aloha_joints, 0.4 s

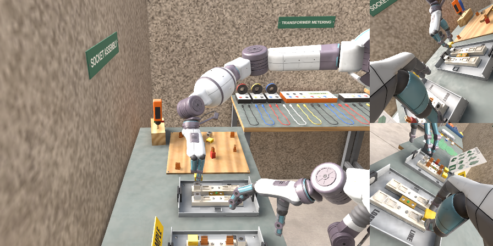R joints 103 21 -101 75 118 -51 -54, 743 95 945, -1 -1 -100, -9 100 -1, 9, tips 21 38 153, 23 80 155, 9 55 79. L joints 62 89 -70 131 25 -26 49, 557 346 971, 31 -4 -95, -84 45 -30, 119, tips 22 14 152, 30 -130 154, 6 -130 154. Torso joints 515. Base. Camera 698 1068 1592, 8 -91 -41, -100 -9 -1
[1.083, 1.559, -1.224, 2.284, 0.441, -0.455, 0.864, 1.00, 0.022, 0.014, 0.152, 0.030, -0.130, 0.154, 0.006, -0.130, 0.154, 1.790, 0.362, -1.764, 1.312, 2.065, -0.888, -0.937, 0.08, 0.021, 0.038, 0.153, 0.023, 0.080, 0.155, 0.009, 0.055, 0.079, 0.515, 0.000, 0.000, 0.000]

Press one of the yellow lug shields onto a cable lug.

[1.082, 1.561, -1.225, 2.283, 0.440, -0.450, 0.865, 1.00, 0.021, 0.014, 0.152, 0.030, -0.130, 0.154, 0.006, -0.130, 0.154, 1.771, 0.342, -1.768, 1.279, 2.066, -0.883, -0.977, 0.00, 0.023, 0.051, 0.149, 0.025, 0.068, 0.151, 0.009, 0.055, 0.079, 0.514, 0.000, 0.000, 0.000]
